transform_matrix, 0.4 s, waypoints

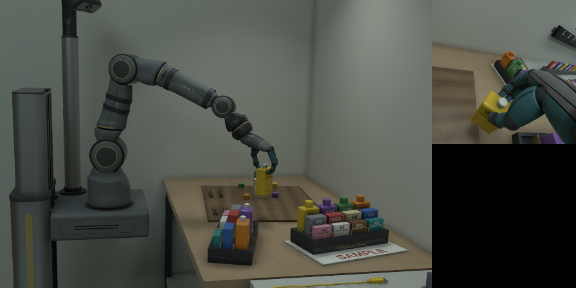R 505 -168 159, 20 18 -96, 68 -73 1, 27, tips 13 19 104, 18 58 105, 3 58 105. Base. Camera 70 -1605 470, 19 97 -16, 98 -19 2
matrix: 0.702 0.683 0.201 0.505 0.661 -0.730 0.176 -0.168 0.267 0.010 -0.964 0.159; gripper: 0.027; thumb: 0.013 0.019 0.104; index: 0.018 0.058 0.105; middle: 0.003 0.058 0.105
base: 0.000 0.000 0.000

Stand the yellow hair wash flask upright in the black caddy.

matrix: 0.398 0.908 0.131 0.446 0.878 -0.418 0.232 -0.277 0.265 0.023 -0.964 0.144; gripper: 0.013; thumb: 0.014 0.031 0.102; index: 0.017 0.050 0.103; middle: 0.003 0.055 0.104
